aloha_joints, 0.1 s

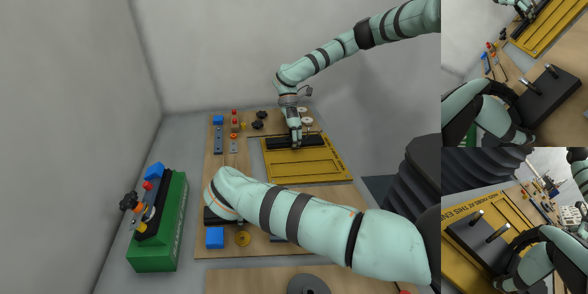R joints 13 69 -29 99 125 -75 -59, 353 -333 21, 1 1 -100, 1 100 1, 48, tips 14 5 105, 21 66 105, 6 66 105. L joints 67 4 -49 35 102 -68 -44, 544 -69 18, 0 0 -100, -4 100 0, 53, tips 13 -5 105, 20 -72 105, 5 -71 105. Torso joints 286. Base. Camera 528 300 501, 8 -79 -60, -99 -2 -11
[1.161, 0.076, -0.860, 0.615, 1.777, -1.192, -0.761, 0.66, 0.013, -0.005, 0.105, 0.020, -0.072, 0.105, 0.005, -0.071, 0.105, 0.234, 1.210, -0.498, 1.737, 2.184, -1.306, -1.038, 0.60, 0.014, 0.005, 0.105, 0.021, 0.066, 0.105, 0.006, 0.066, 0.105, 0.286, 0.000, 0.000, 0.000]

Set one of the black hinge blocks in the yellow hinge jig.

[1.161, 0.077, -0.860, 0.616, 1.777, -1.192, -0.760, 0.58, 0.013, -0.008, 0.105, 0.020, -0.068, 0.105, 0.005, -0.065, 0.105, 0.234, 1.210, -0.498, 1.736, 2.184, -1.306, -1.038, 0.65, 0.014, 0.003, 0.105, 0.021, 0.070, 0.105, 0.006, 0.070, 0.105, 0.286, 0.000, 0.000, 0.000]
